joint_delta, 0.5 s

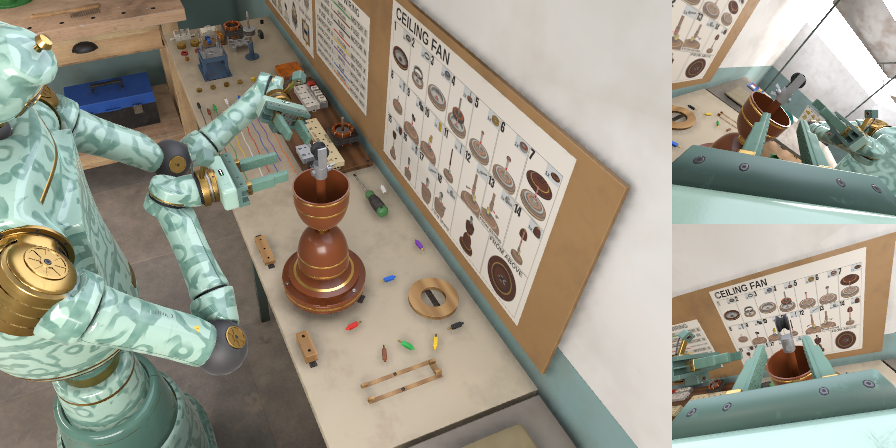R joints 49 12 -72 127 1 -116 -80, 465 -8 406, 100 5 0, 5 -100 -1, 50. L joints 49 -1 22 67 135 -140 -168, 553 131 364, 1 -100 1, -88 0 48, 38. Torso joints 415. Base. Camera 250 -867 1103, 26 67 -70, 93 -37 -1

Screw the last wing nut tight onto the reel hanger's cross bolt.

done
